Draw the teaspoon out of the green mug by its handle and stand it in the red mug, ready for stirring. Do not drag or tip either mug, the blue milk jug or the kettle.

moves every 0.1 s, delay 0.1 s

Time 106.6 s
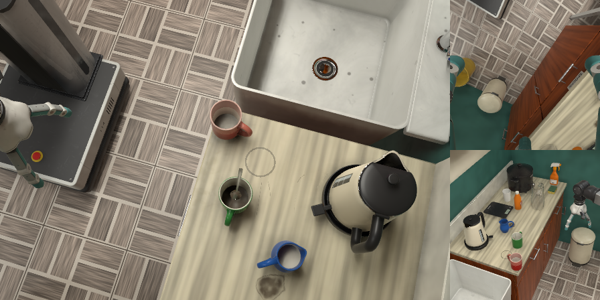C575 R412690308500600500596500471142t500418647i571541647m429541647e393629325

hold
R505500502501502499500t500504500i497498500m503498500
R512500505502505496500t500507500i494496500m506497500
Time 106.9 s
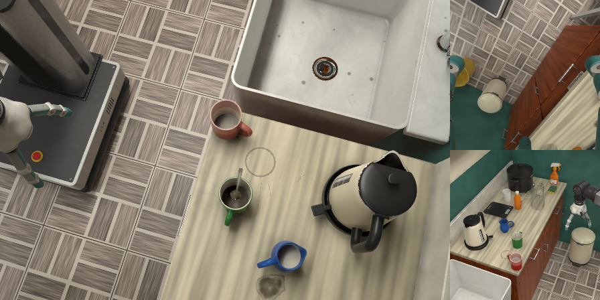C575 R412690308500600500596500471142t500418647i571541647m429541647e393629325

R522499508504508493500t500510500i492495500m508495500
R530498512505511491500t500510500i491495500m509495500
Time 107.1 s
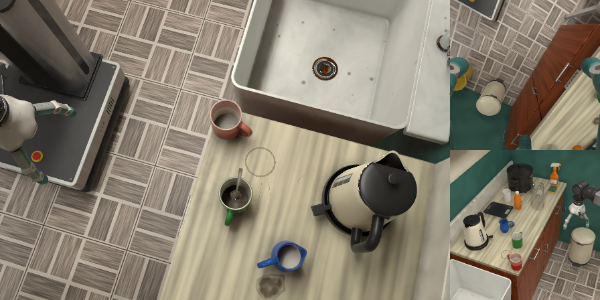C575 R416690309504600502594497466136t500424647i566538647m434538647e394629325

R535497512506514490500t500508500i491495500m509495500
R537496512507514489500t500506500i491495500m509495500
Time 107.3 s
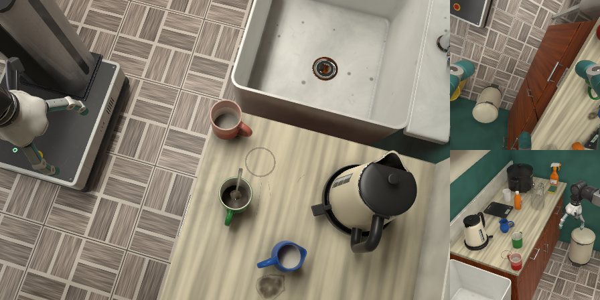C575 R423690312511599506590492458123t500431647i560534647m440535647e397629325

R537494510507514489500t500505500i491495500m509495500
R537493509506514489500t500506500i491495500m509495500
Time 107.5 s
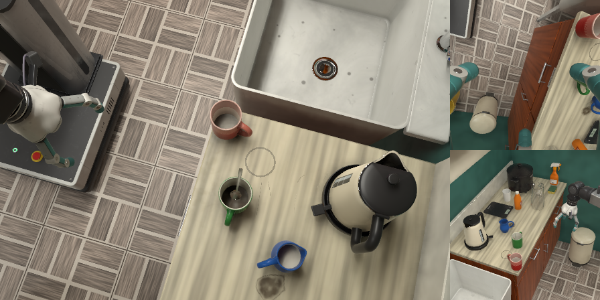C575 R432689315520598509584488448112t500434647i555531647m445532647e399629326

R537492508506514489500t500507500i491495500m509495500
R537491507506514489500t500508500i491495500m509494500
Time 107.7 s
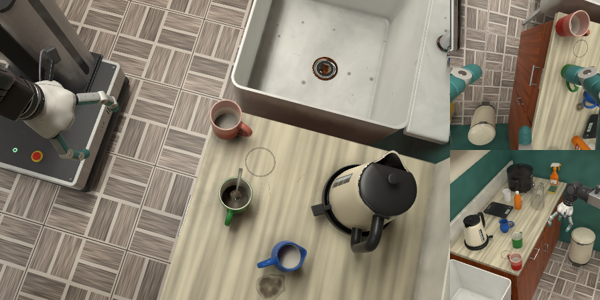C575 R440687317528595511577484438101t500438647i549528647m451529647e402629326

R536490505506514489500t500508500i490495500m510494500
R536489504506514488500t500508500i490494500m510494500
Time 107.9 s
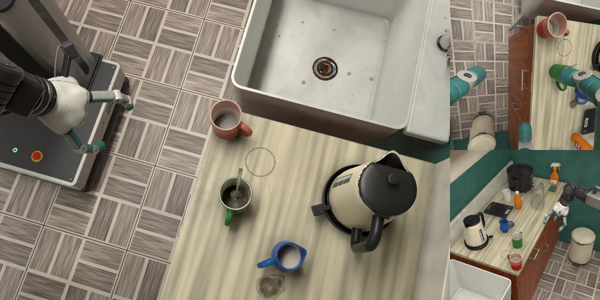C575 R449686318537592511568481429089t500443647i544525647m456525647e405629327

R536488502506514488500t500508500i490494500m510494500
R535487501507513489500t500508500i490494500m510495500
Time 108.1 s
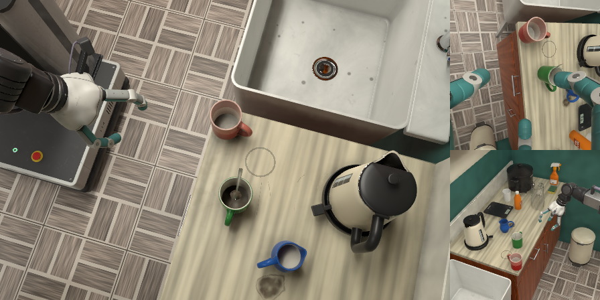C575 R457683319546588511558479422077t500448647i538522647m462522647e408629327

R534486500507513489500t500508500i490494500m510494500
R533486499506514489500t500509499i490494499m510494499
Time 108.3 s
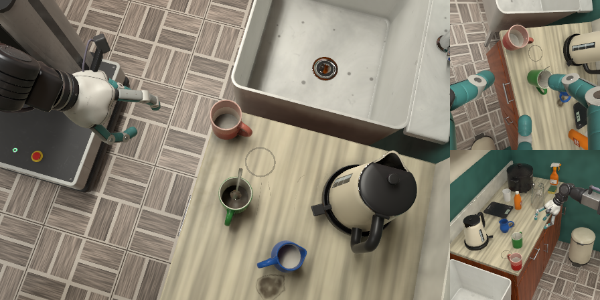C575 R465680319554583511549479415064t500454647i532518647m468518647e411629328

R532485498506514489500t500510500i490494500m510494500
R532484497506514489500t500511500i495497500m505497500
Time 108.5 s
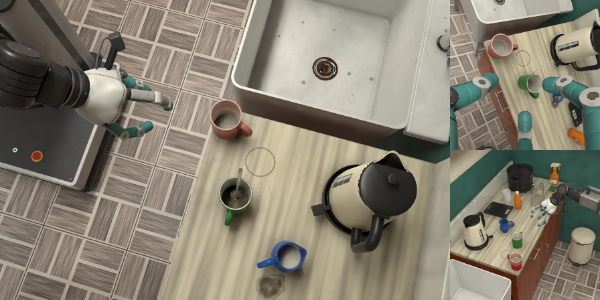C575 R473677319562578508537480409051t500459647i526515647m474515647e413629328

R531484496506514489500t500511500i495497500m505497500
R529483495506514489500t500511500
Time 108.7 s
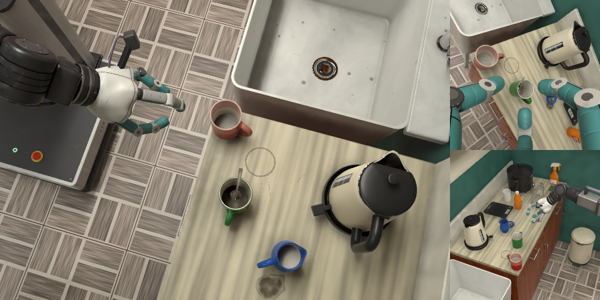C575 R480674318568573505526482405041t500466647i522513647m478513647e416629329

R527482493506514489500t500501499i498499499m502499499
R527482492506514489500t500508497i487493495m513493495
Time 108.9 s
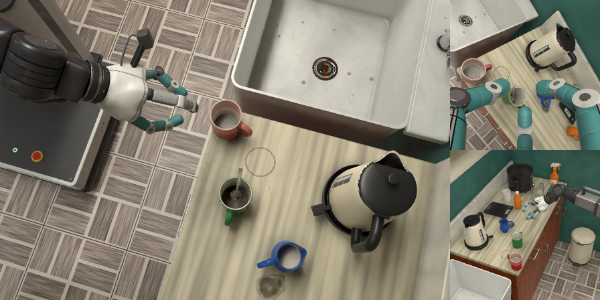C575 R487670316574567500514485402033t500473647i520512647m480511647e419629330

R526482492506514489500t500502500i499500500m501500500
R524482491506514489500t500503501i502501501m498501501
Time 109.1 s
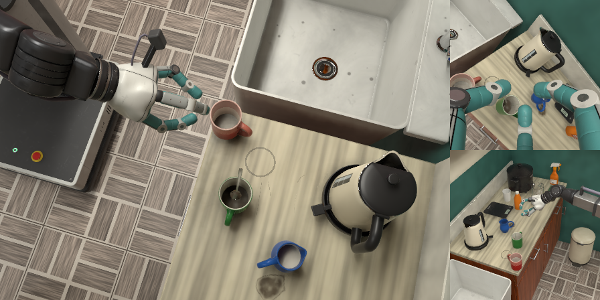C575 R493666314579561495502489401023t500475645i515509645m485508645e422629331

R520484491505513490500t500501501
R516486492504511491500t500505498i494496497m506496497
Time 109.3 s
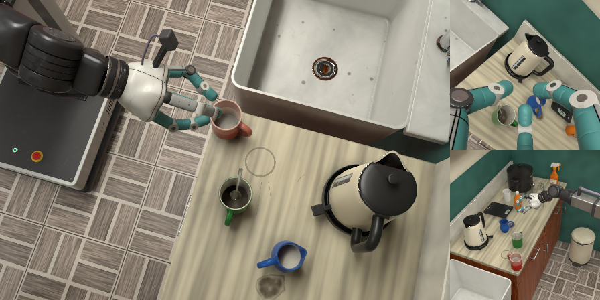C575 R498662312583554489491494401028t500476646i518510646m482510646e424629332

R512489494503508493500t500501500i501501500m499501500
R508492495503506495500t500500501
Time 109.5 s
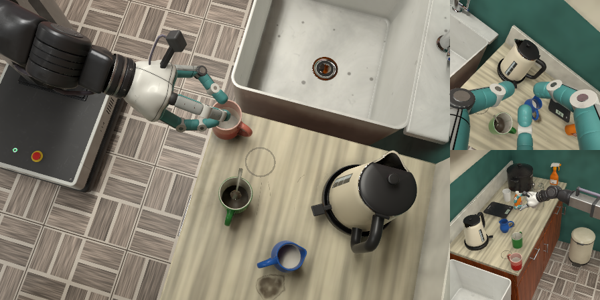C575 R501660310585550484483497401022t500479645i515509645m485509645e426629333

R504495497502504497500
R501497499
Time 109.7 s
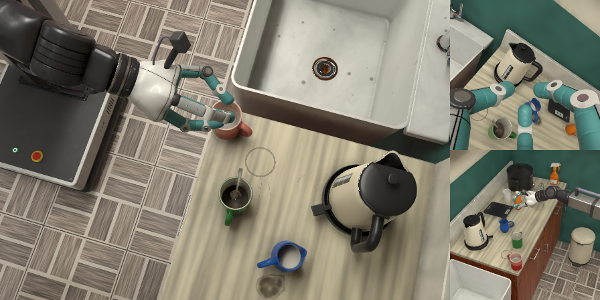C575 R503658309586548482479500402027t500477646i518511646m482511646e428629333

R500499500
hold
hold
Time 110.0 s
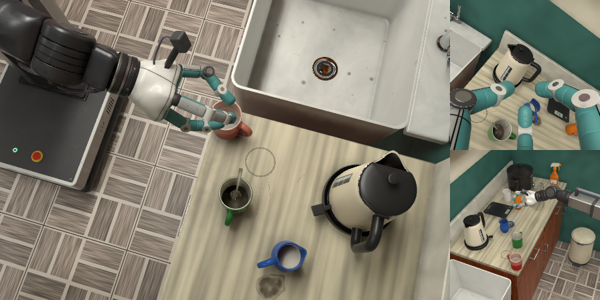C575 R503658309586547481479500402029t500477647i519511646m481511646e428629334

R500500500
R500503500e500504500
R500508500e500509500
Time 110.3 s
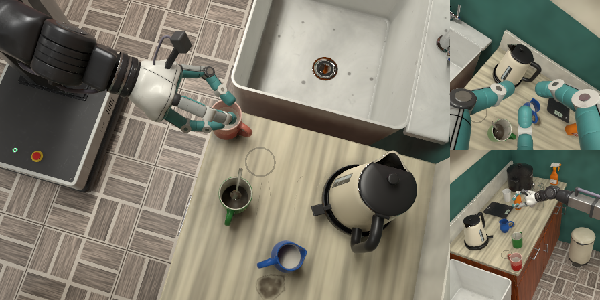C575 R503658309586547481479500402029t500477647i519511646m481511646e428629334

R500513500e499513500
R500516500e499517500
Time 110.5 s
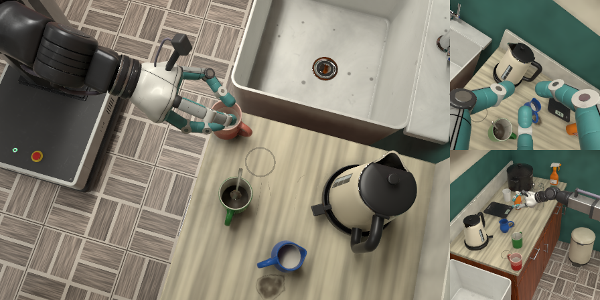C575 R503660309586547481479500402029t500477647i519511646m481511646e428630334

R499519500e500519500
R499523500e500521500
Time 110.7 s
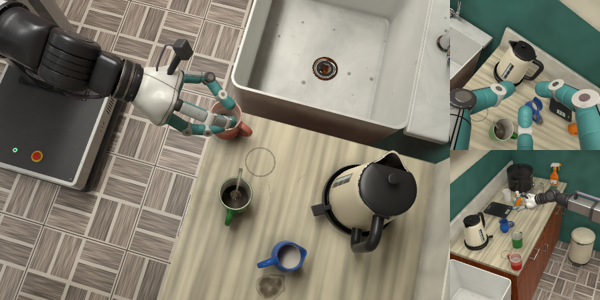C575 R503664309586547481479500402029t500477647i519511646m481511646e428634334

R500527500e502522499
R500527500e502522499
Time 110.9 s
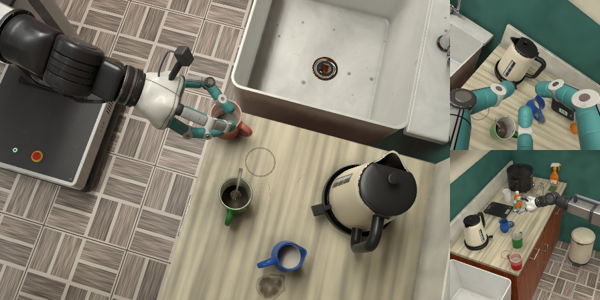C575 R503669309586548481479500402029t500477647i519511646m481511646e428639334

R500525500e501522500
R500524500e500522500
